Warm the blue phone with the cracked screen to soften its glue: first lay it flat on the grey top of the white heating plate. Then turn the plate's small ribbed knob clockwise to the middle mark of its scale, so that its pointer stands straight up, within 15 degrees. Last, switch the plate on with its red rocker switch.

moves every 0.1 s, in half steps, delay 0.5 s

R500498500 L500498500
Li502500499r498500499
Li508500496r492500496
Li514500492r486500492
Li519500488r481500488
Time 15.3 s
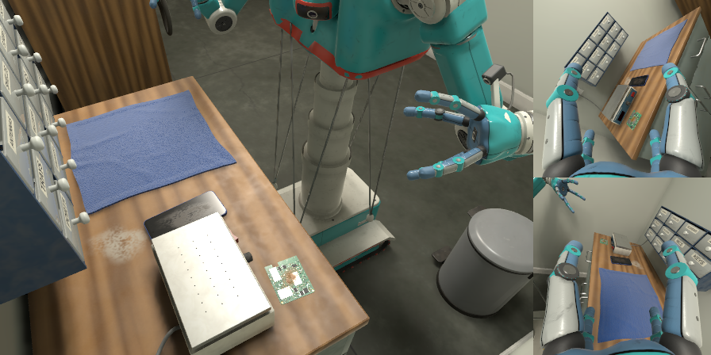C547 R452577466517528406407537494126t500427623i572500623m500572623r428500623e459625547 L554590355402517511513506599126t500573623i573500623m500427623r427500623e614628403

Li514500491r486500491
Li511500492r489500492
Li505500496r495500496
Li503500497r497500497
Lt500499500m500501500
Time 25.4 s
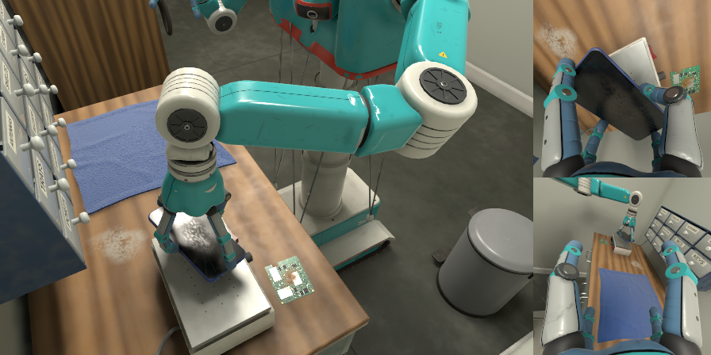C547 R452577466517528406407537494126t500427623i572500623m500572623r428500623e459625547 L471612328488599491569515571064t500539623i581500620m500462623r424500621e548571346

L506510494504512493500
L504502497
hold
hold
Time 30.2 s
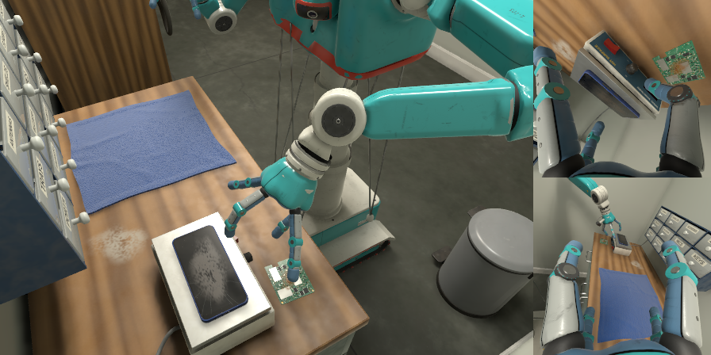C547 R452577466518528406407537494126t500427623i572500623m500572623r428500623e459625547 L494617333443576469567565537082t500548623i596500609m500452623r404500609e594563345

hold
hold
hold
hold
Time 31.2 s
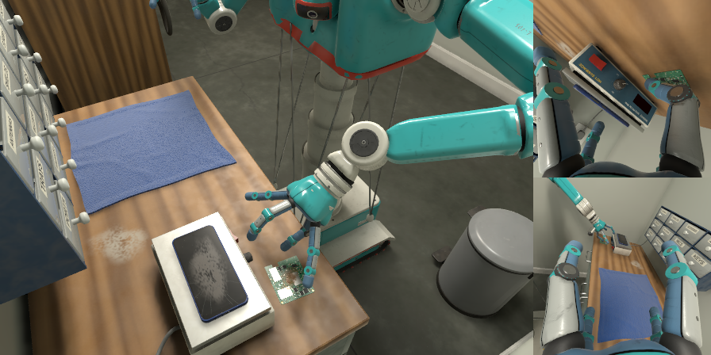C547 R452577466517528406407537494126t500427623i572500623m500572623r428500623e459625547 L499627336429560463553580529082t500548623i596500609m500452623r404500609e605571350

Lt500499500
Lt500489503i490500508m500504502r507500506
Lt500470504i466500520m500512506r534500520
Lt500452499i443500522m500523507r559500523
Lt500443486i436500515m500524505r566500516
Lt500458484i457500506m500519502r547500506
Li479500500m500510500
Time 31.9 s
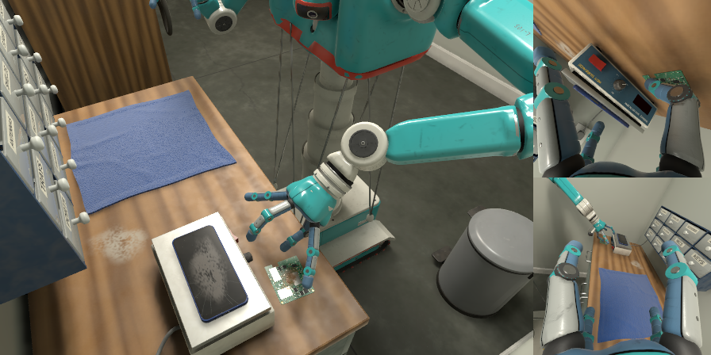C547 R452577466517528406407537494126t500427623i572500623m500572623r428500623e459625547 L498627336429561463553580529082t500548623i596500609m500452623r404500609e604571350

Lt500493495i490500499m500504500r513500498
Lt500498499i489500496m500507497r510500496
Lt500508505i490500487m500510487r509500487
Lt500511506i495500471m500508472r504500472
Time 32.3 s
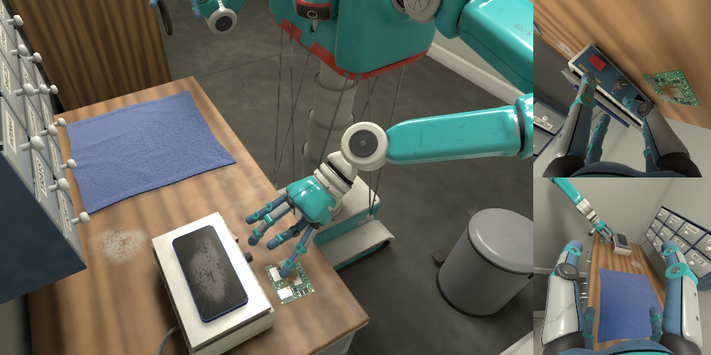C547 R452577466517528406407537494126t500427623i572500623m500572623r428500623e459625547 L498627336429561463553580529019t500501624i546500632m500469630r452500632e604571350

Lt500516507i504500465m500504464r498500466
Lt500513507i509500473m500503469r492500476
Lt500508504m500503479r494500488
Lt500505502m500497494r496500497
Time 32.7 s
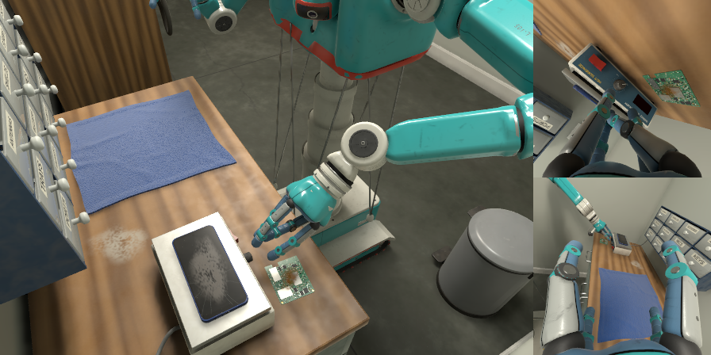C547 R452577466517528406407537494126t500427623i572500623m500572623r428500623e459625547 L498627336429561463553580529000t500482615i521500631m500477631r481500631e604571350

Li502500498m500498498r497500497
L498500499r498500497
L488506493
L477512488
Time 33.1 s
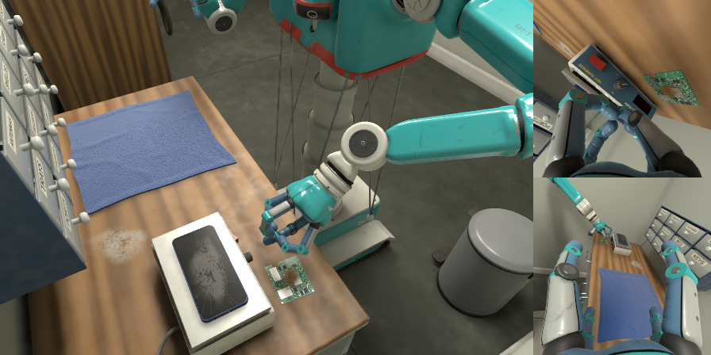C547 R452577466517528406407537494126t500427623i572500623m500572623r428500623e459625547 L498627336429561463553580529000t500495621i515500596m500483598r486500597e604571350

L471516482
L471518482498502499500
L478518490
L488514498
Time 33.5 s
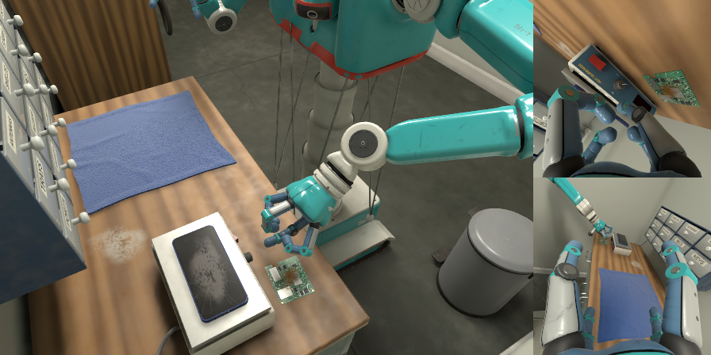C547 R452577466517528406407537494126t500427623i572500623m500572623r428500623e459625547 L498628336429561463553580529005t500499623i519500591m500481591r481500592e604572350

L495510504
L497506505
L499504506
L496502507
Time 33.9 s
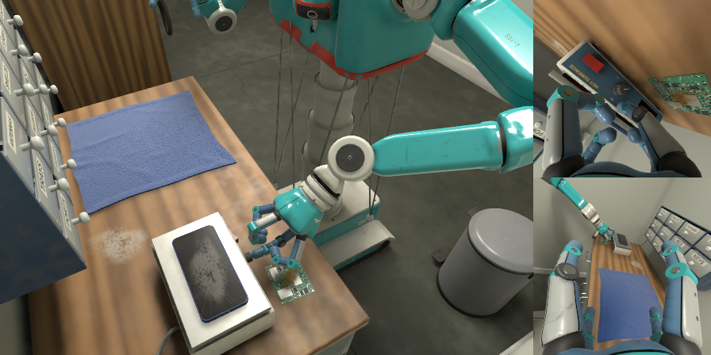C547 R452577466517528406407537494126t500427623i572500623m500572623r428500623e459625547 L492631333429561463554580528006t500500623i519500591m500481591r481500591e599578349

L495500509t500504502
L494498511t500505503
L494496511
L494498511t500507504
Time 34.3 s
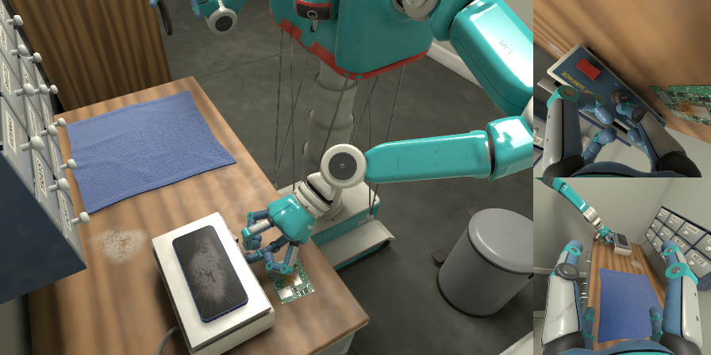C547 R452577466517528406407537494126t500427623i572500623m500572623r428500623e459625547 L491634332430560463554580528004t500498622i519500591m500481591r481500591e598581349

L495500509t500508504
L496500507t500508505
L499500506t500509505
L498502508
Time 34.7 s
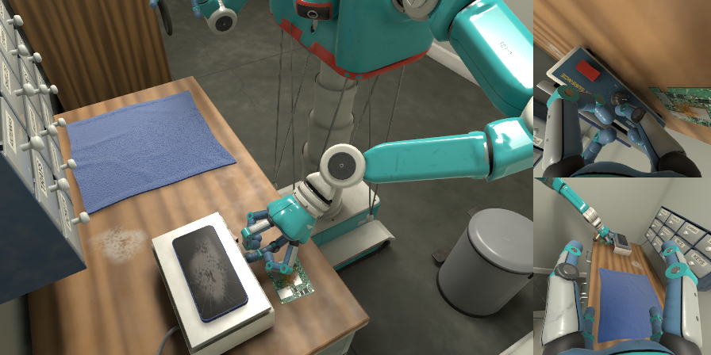C547 R452577466517528406407537494126t500427623i572500623m500572623r428500623e459625547 L491634333430560462554580527002t500496621i519500591m500481591r481500591e597582349

L498504508t500509504
L499504506
L499506506
L498506508t500510505
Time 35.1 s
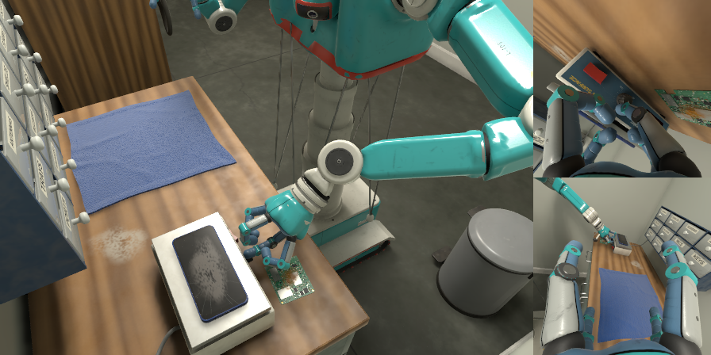C547 R452577466517528406407537494126t500427623i572500623m500572623r428500623e459625547 L489633334429560463554580527003t500497622i519500591m500481591r481500591e597582349

L499508506
L500508504t500511505
L501504503t500510505
L502498501
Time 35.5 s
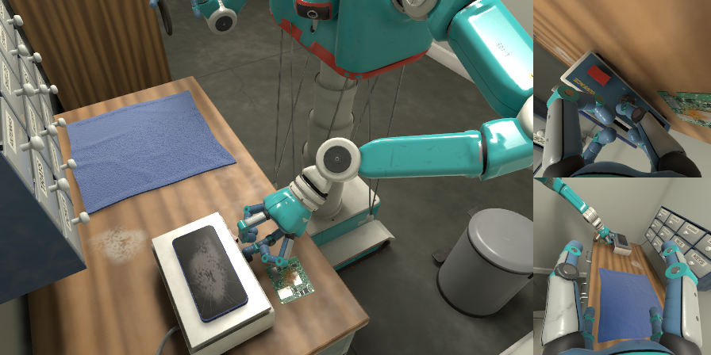C547 R452577466517528406407537494126t500427623i572500623m500572623r428500623e459625547 L489633335429560463553580527004t500498622i519500591m500481591r481500591e597583349

L501494503
L502488508t500503502
L515478510t500502501
L527468510t500494497
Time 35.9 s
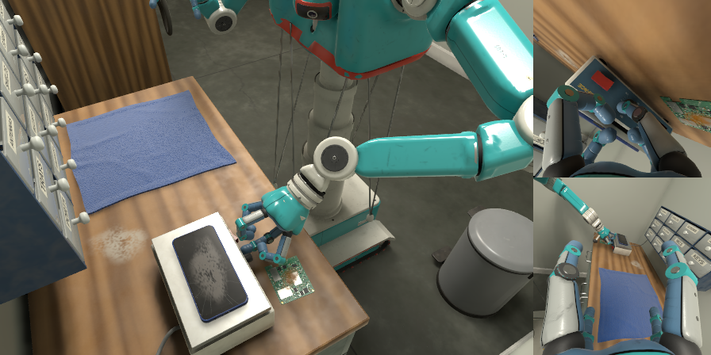C547 R452577466517528406407537494126t500427623i572500623m500572623r428500623e459625547 L488634337429560463553580527006t500500623i519500591m500481591r481500591e596584349

L527472505t500493496
L520486502t500493496e519486503
L510494499
hold
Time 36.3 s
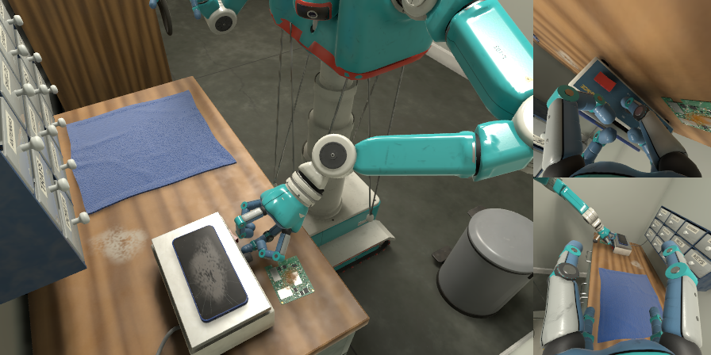C547 R452577466517528406407537494126t500427623i572500623m500572623r428500623e459625547 L488633338429560463554580528014t500508627i519500591m500481591r481500591e596584349

hold
L502498501
hold
hold
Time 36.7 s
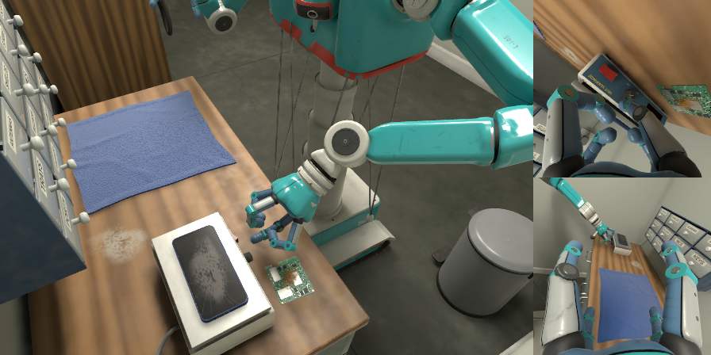C547 R452577466517528406407537494126t500427623i572500623m500572623r428500623e459625547 L493629339429560463554580528008t500502624i519500591m500481591r481500591e600578349

L492502498
L481508497
L477514497
L480516496
L487512495
L495510497
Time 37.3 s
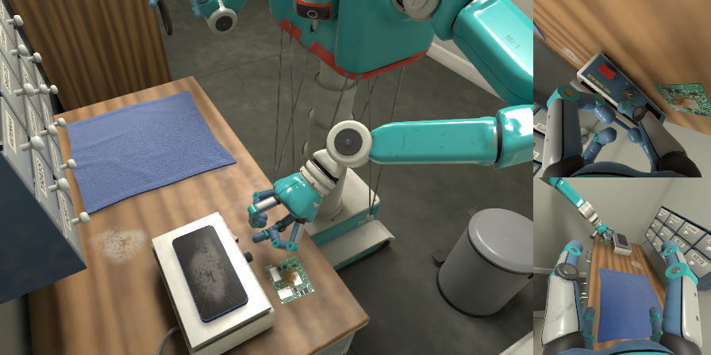C547 R452577466517528406407537494126t500427623i572500623m500572623r428500623e460625547 L493629339429560463554580528006t500500623i519500591m500481591r481500591e601578349

L500510496
L504508493
L505504496
L504500497
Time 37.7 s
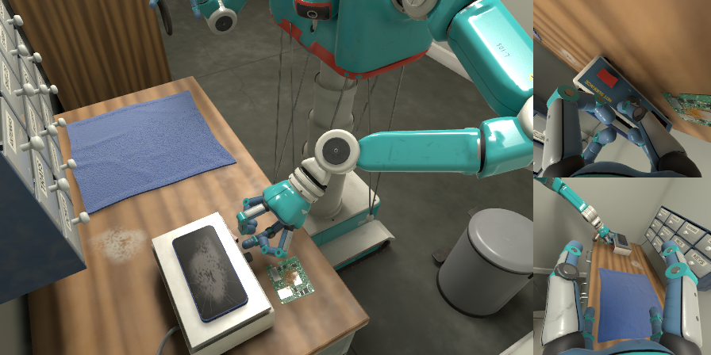C547 R452577466517528406407537494126t500427623i572500623m500572623r428500623e460625547 L488632338429560463554580528006t500500623i519500591m500481591r481500591e597583349

L505498496t500501501
L506496494t500502501
L504496493t500502502
L504498493t500503502
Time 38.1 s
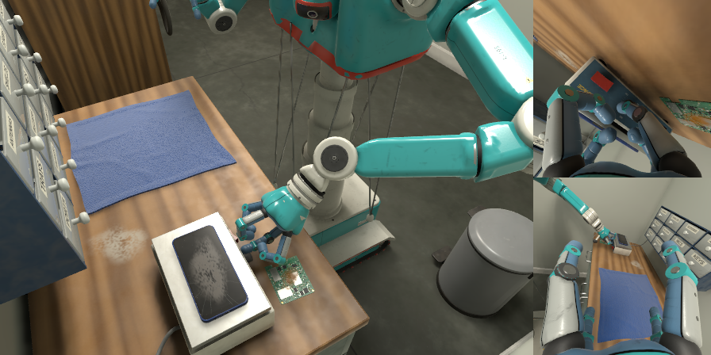C547 R452577466517528406407537494126t500427623i572500623m500572623r428500623e460625547 L488634337429560463554580528005t500499622i519500591m500481591r481500591e596585350

L503496495
L502492496t500504502
L500488500
L502486505t500504502
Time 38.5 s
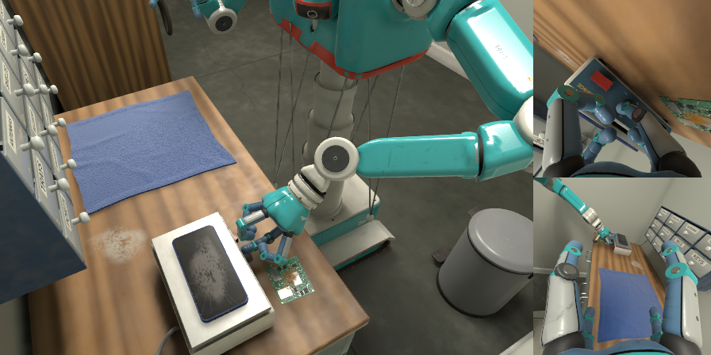C547 R452577466517528406407537494126t500427623i572500623m500572623r428500623e460625547 L488634337429560463553580528004t500498622i519500591m500481591r481500591e596585350

L512478511t500501500
L524472515t500499499
L523480512t500498499
L517490507
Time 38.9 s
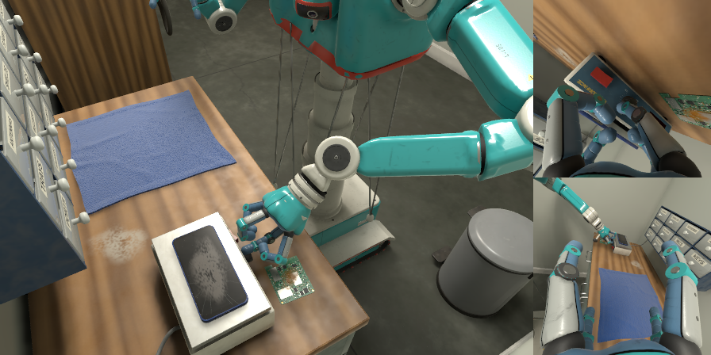C547 R452577466517528406407537494126t500427623i572500623m500572623r428500623e460625547 L489633336429560463554580528006t500500623i519500591m500481591r481500591e597584349

L510496503
hold
hold
hold
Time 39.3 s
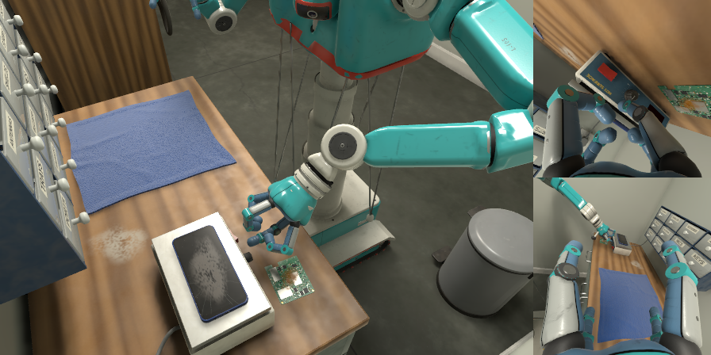C547 R452577466517528406407537494126t500427623i572500623m500572623r428500623e460625547 L492629339429560463554580528007t500501624i519500591m500481591r481500591e599580349

L497506510
L493516521501500503500
L491524529
L489530533500500500500e496572520
L484526525e492582527
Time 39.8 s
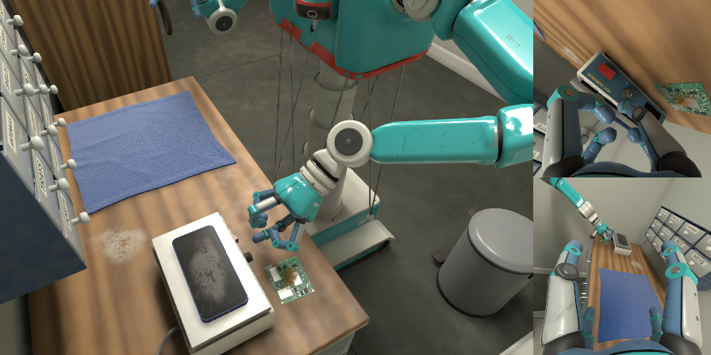C547 R452577466517528406407537494126t500427623i572500623m500572623r428500623e460625547 L493628339429560463554580528006t500500623i519500591m500481591r481500591e601578349

L482520513e490570527
L484512505e489544517
L487506502e489524508
L489500499
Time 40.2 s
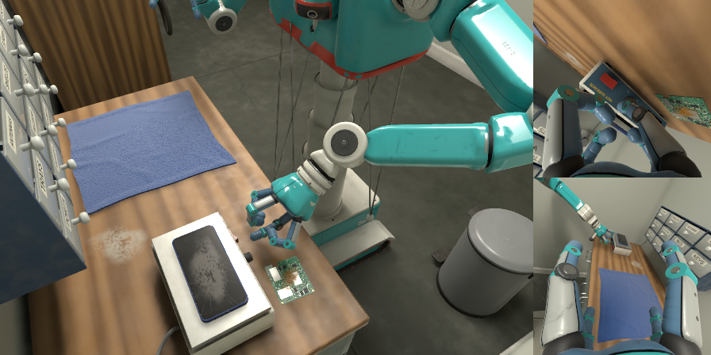C547 R452577466517528406407537494126t500427623i572500623m500572623r428500623e460625547 L492632343429560463553580528006t500500623i519500591m500481591r481500591e600583350

L491498495
L493498496
L492498498
L495498497
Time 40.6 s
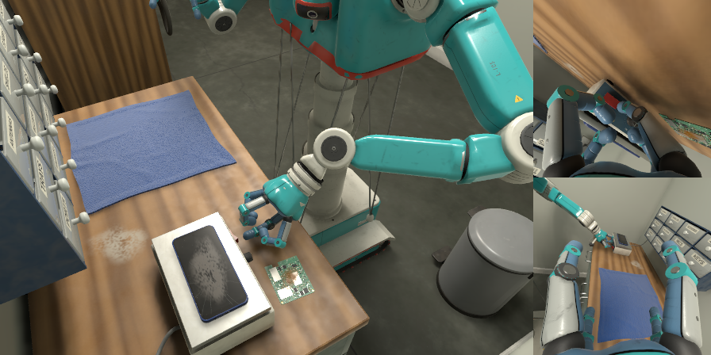C547 R452577466517528406407537494126t500427623i572500623m500572623r428500623e459625547 L488637346429560463553580528006t500500623i519500591m500481591r481500591e598598355

L496496498
hold
L500498500
L504498502
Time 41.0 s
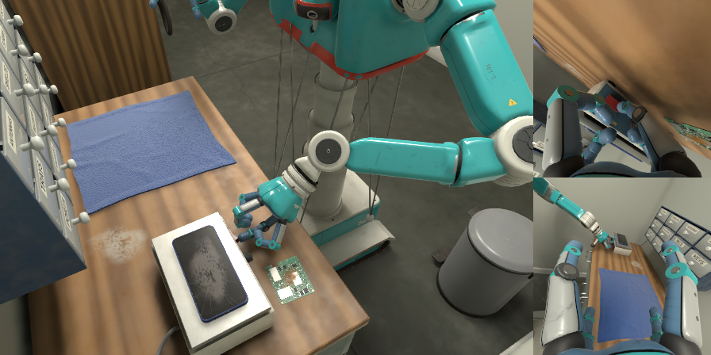C547 R452577466517528406407537494126t500427623i572500623m500572623r428500623e459625547 L486637345429560463553580528006t500500623i519500591m500481591r481500591e596599355

L511498506
L520494509
L526490512e526496507
L528484511e528492506
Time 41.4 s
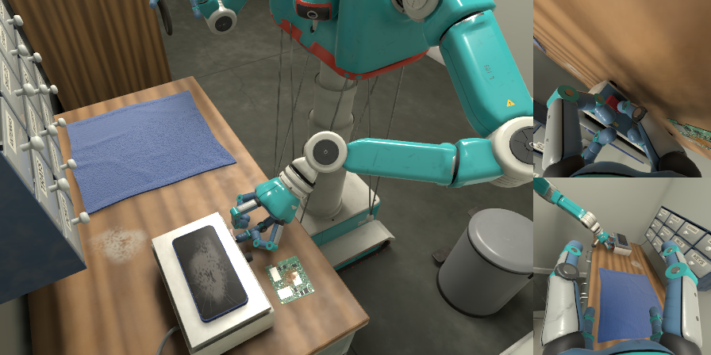C547 R452577466517528406407537494126t500427623i572500623m500572623r428500623e459625547 L485637345429560463553580528006t500500623i519500591m500481591r481500591e595599355

L527482508e526486503
L519486503
hold
hold
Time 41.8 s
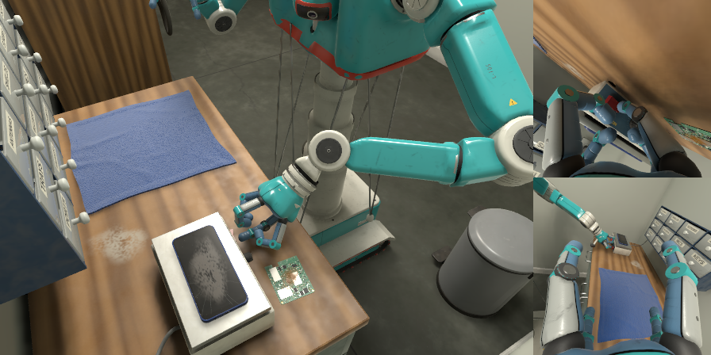C547 R452577466517528406407537494126t500427623i572500623m500572623r428500623e459625547 L487637346429560463553580528006t500500623i519500591m500481591r481500591e597599355

hold
L511476506504500493500
L522450514509500484500
L530428521512500477500
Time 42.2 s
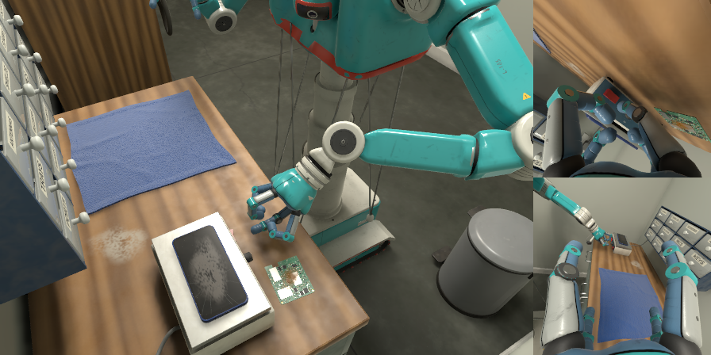C547 R452577466517528406407537494126t500427623i572500623m500572623r428500623e459625547 L492634348429560463553580528006t500500623i519500591m500481591r481500591e602596356

L535422524514500474500
L535424524513502475500
L530434521512502477500
L524448515510500482500
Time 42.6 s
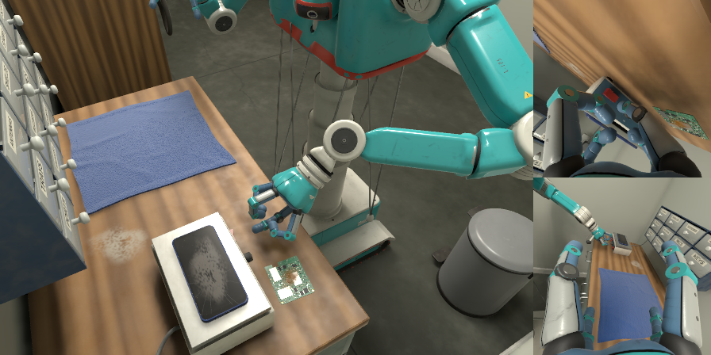C547 R452577466517528406407537494126t500427623i572500623m500572623r428500623e459625547 L493633348430562464555579529006t500500623i519500591m500481591r481500591e602594355

L516462509507500488500
L509480505504500493500
L504492502
hold
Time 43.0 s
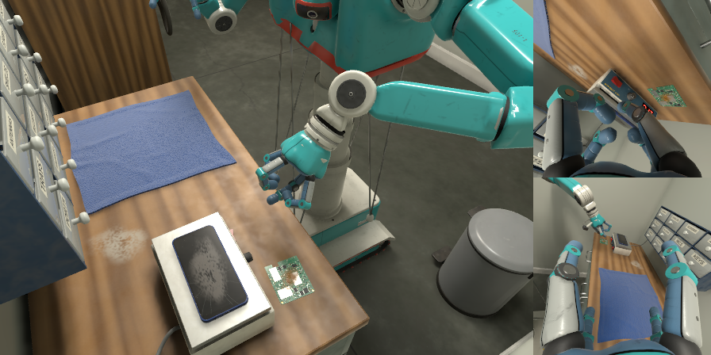C547 R452577466517528406407537494126t500427623i572500623m500572623r428500623e459625547 L501618353442576470568565535006t500500623i519500591m500481591r481500591e601573349

hold
Li500500501
Lt500510504i503500510m500497509r497500509
Lt500534508i517500526m500483526r483500526
